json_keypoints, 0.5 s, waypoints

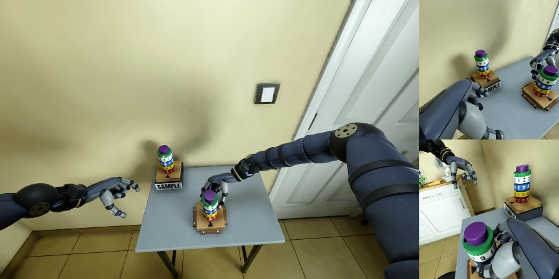R 452 -28 99, -64 38 -67, 50 87 1, 34, tips 14 12 125, 15 79 125, 6 44 63, -10 43 56, -22 42 51. L 423 241 186, -10 -49 -87, -98 21 0, 51, tips 15 -2 124, 15 -92 125, 6 -44 74, -10 -41 66, -21 -39 60. Base. Camera 135 -5 680, 76 -4 -64, -6 -100 0
{"right": {"points": [528.3, -72.5, 179.9, 437.9, -51.0, 99.2, 465.2, -4.0, 99.5], "thumb": [14.5, 12.2, 124.6], "index": [14.6, 78.7, 125.2], "middle": [6.5, 44.4, 63.0], "ring": [-10.0, 43.3, 55.7], "little": [-22.0, 42.2, 51.0]}, "left": {"points": [435.4, 299.8, 289.6, 388.8, 248.3, 185.6, 458.0, 233.7, 185.8], "thumb": [15.1, -2.0, 124.3], "index": [14.5, -91.6, 125.2], "middle": [6.2, -43.8, 74.2], "ring": [-9.7, -40.6, 66.3], "little": [-21.4, -39.0, 59.6]}, "base": [0.0, 0.0, 0.000]}

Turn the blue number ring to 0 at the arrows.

{"right": {"points": [540.9, -36.2, 180.5, 450.1, -42.3, 99.8, 455.9, -3.3, 100.0], "thumb": [15.2, 24.3, 123.6], "index": [16.0, 65.9, 123.6], "ring": [-10.1, 43.5, 55.5], "little": [-21.6, 42.2, 51.2]}, "left": {"points": [435.4, 299.9, 289.2, 388.7, 248.3, 185.2, 457.9, 233.8, 185.4], "thumb": [15.3, -1.2, 124.0], "index": [14.7, -90.9, 125.0], "middle": [6.3, -43.9, 74.3], "little": [-20.8, -39.1, 59.1]}, "base": [-0.1, 0.0, 0.000]}
